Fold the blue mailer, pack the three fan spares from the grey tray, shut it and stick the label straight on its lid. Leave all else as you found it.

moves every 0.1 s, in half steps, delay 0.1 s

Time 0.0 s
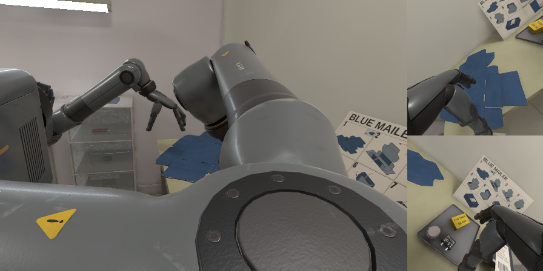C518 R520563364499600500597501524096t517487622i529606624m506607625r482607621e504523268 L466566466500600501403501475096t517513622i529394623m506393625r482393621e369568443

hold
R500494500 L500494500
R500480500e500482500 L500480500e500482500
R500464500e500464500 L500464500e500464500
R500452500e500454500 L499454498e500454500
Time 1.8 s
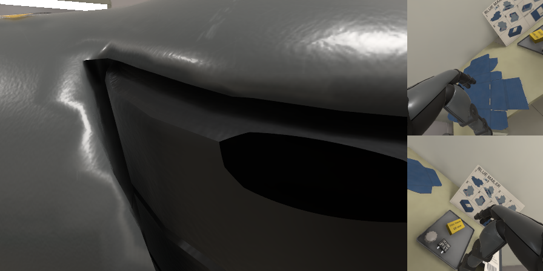C518 R519549364499600500597501525096t517487622i529606623m506607625r482607621e505508269 L465551466500600501403501474096t517513622i529394623m506393625r482393621e369553443

L496500502 B500500530
L496500502 B500500536
R498500501 B500500543
B500500549
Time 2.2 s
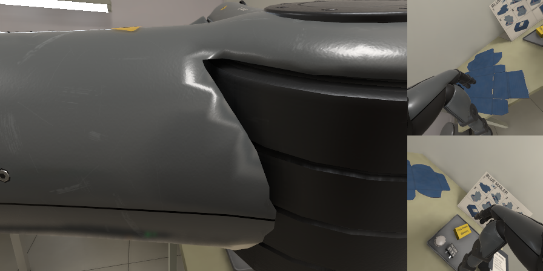C518 R516549375499600500594501533096t517487622i529606623m506607625r482607621e510508278 L453551472500600501406501466096t517513622i529394623m506393625r482393621e359553440

L498500501 B500500554
R499498503 B500500559
B500500564
B500500569
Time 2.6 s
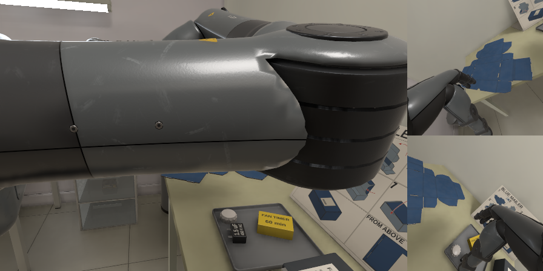C518 R507549393499600500588501548096t517487622i529606623m506607625r482607621e516508297 L429551479500600501413501451096t517513622i529394623m506393625r482393621e342553432

B500500573
B500500576
B500500579
B500500582
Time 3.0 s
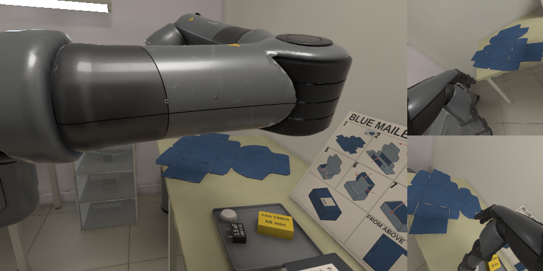C518 R491549415499600500575501566096t517487622i529606623m506607625r482607621e521508323 L397551482500600501425501434096t517513622i529394623m506393625r482393621e321553417

L497498499 B500500583
B500500585
B500500586
R497500499 B500500586
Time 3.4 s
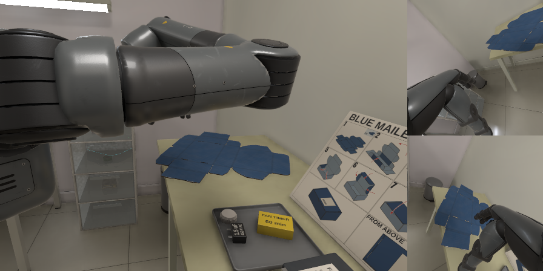C518 R467549436500600500557501582096t517487622i529606623m506607625r482607621e519508354 L359551477500600501444501417096t517513622i529394623m506393625r482393621e302553396

B500500584
L500500500 B500500582
B500500580
B500500578
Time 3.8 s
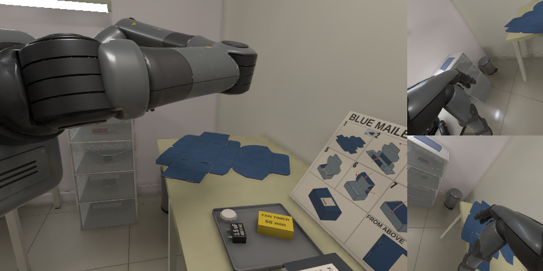C518 R438549450500600499534501594096t517487622i529606623m506607625r482607621e509508384 L323551463500600501467501406096t517513622i529394623m506393625r482393621e289553369

B500500575
B500500572
R502500499 B500500568
B500500562
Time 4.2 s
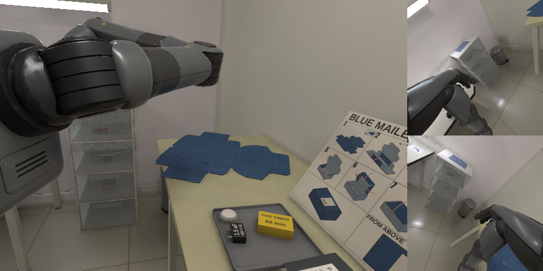C518 R410549456500600499512501599096t517487622i529606623m506607625r482607621e494508408 L295551442500600501489501401096t517513622i529394623m506393625r482393621e283553344

B500500556
R503500501 L503500501 B500500551
L503500501 B500500546
B500500539
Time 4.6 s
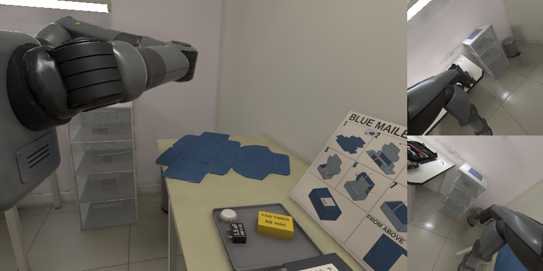C518 R387549456500600499494501600096t517487622i529606623m506607625r482607621e479508423 L277551422500600501507501400096t517513622i529394623m506393625r482393621e282553323

B500500533
R502498499 L503498501 B500500526
B500500519
R503500501 B500500512
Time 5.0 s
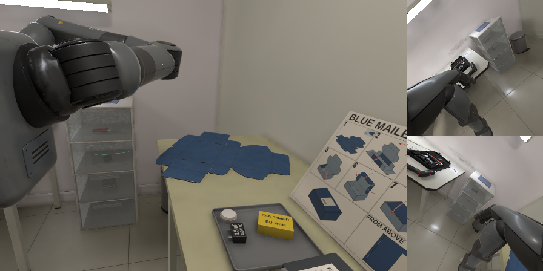C518 R374549454500600499484501599096t517487622i529606623m506607625r482607621e469508431 L268551409499600501517501401096t517513622i529394623m506393625r482393621e283553311

R503500501 L501500502
B506500501
B517500499
B530500499
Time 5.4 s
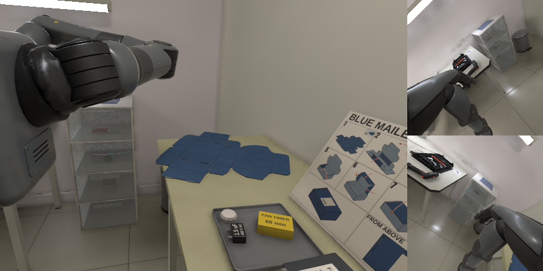C518 R372548454500600500482500598096t517487622i529606623m506607625r482607621e466508433 L266551407499600501519501402096t517513622i529394623m506393625r482393621e284553309

B541500499
B551500500
B559500500
B562500500
